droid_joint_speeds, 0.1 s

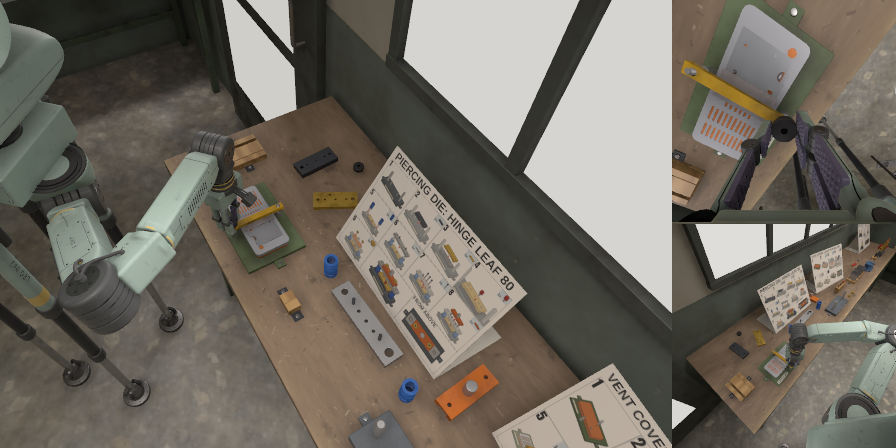R joints 50 108 -77 137 -68 86 102, 515 120 898, 0 0 -100, -24 -97 0, 30. Torso joints 618. Base. Camera 906 -502 1892, -12 56 -82, 97 24 3

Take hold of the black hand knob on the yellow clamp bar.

[-0.03, -0.12, 0.01, 0.02, -0.10, 0.08, 2.34, 0.82, 0.010, 0.000, 0.000, 0.00]
